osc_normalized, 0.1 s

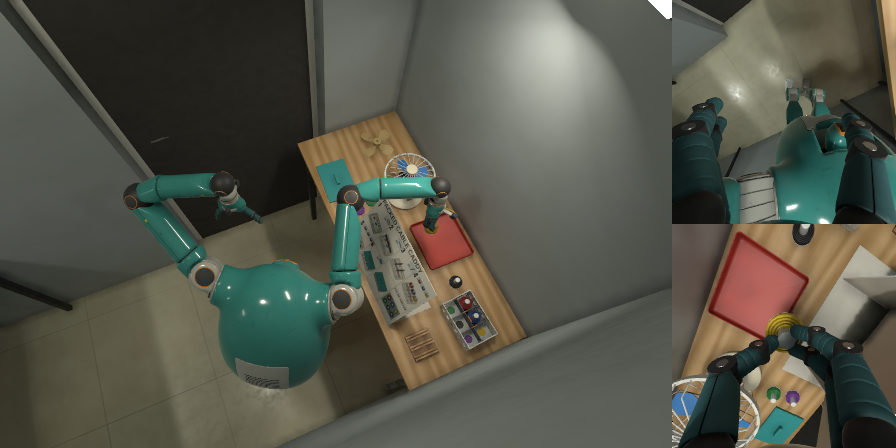R 429 -513 233, -10 -13 -99, -90 43 3, 9, tips 0 -13 145, 12 15 146, -12 11 146. L 277 180 347, -1 0 -100, 0 -100 0, 126, tips 0 75 145, 12 -74 147, -12 -74 147. Base. Camera -266 -241 1681, 40 6 -92, 17 -99 1

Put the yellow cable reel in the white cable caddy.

[-0.108, -0.095, -0.036, -0.010, -0.006, -0.111, 1.00, 0.000, -0.007, 0.006, 0.000, 0.006, 0.006, 0.000, 0.000, 0.000, 0.000, 0.000, 0.000, 0.000, 0.000, 0.000, -1.00, 0.000, 0.000, 0.000, 0.000, 0.000, 0.000, 0.000, 0.000, 0.000, 0.000, 0.000, 0.000]
